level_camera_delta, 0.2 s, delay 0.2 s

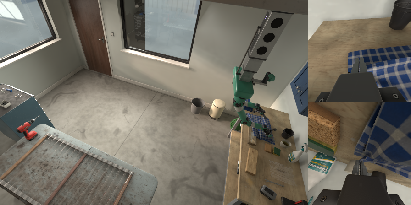R 1529 1652 1050, 69 66 -29, 19 23 96, 2. L 1615 1651 1420, 71 66 -25, -32 0 -95, 2. Base. Camera 2569, 2 70 71, 100 -3 0

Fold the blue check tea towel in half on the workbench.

R507506498499500501498 L507505498500500502503 B500500500
